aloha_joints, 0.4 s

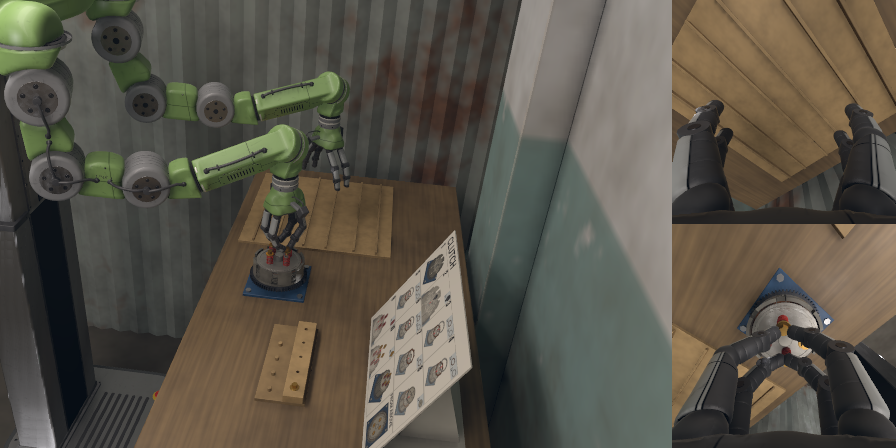R joints -21 4 63 43 126 140 -74, 531 -25 116, 0 0 -100, -75 -66 0, 5, tips 18 -10 146, 18 11 146, -18 5 145, -18 -6 145. L joints 16 19 53 33 49 -133 -11, 593 342 122, 0 0 -100, -71 71 0, 126, tips 18 76 146, 18 -76 146, -18 -71 147, -18 72 147. Torso joints 777. Base. Camera 716 -1354 975, -4 86 -51, 99 9 8
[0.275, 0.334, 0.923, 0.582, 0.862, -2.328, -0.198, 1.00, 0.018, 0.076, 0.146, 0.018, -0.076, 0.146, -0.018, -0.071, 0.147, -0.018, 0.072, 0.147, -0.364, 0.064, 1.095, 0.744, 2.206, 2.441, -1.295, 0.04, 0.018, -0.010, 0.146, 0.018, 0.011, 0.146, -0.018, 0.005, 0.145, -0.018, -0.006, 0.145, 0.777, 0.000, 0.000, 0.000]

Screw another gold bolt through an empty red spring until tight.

[0.275, 0.334, 0.924, 0.582, 0.862, -2.328, -0.198, 1.00, 0.018, 0.076, 0.146, 0.018, -0.076, 0.146, -0.018, -0.071, 0.147, -0.018, 0.072, 0.147, -0.364, 0.077, 1.076, 0.738, 2.221, 2.437, -1.288, 0.00, 0.018, 0.001, 0.142, 0.018, -0.005, 0.139, -0.018, -0.007, 0.139, -0.018, 0.006, 0.140, 0.777, 0.000, 0.000, 0.000]
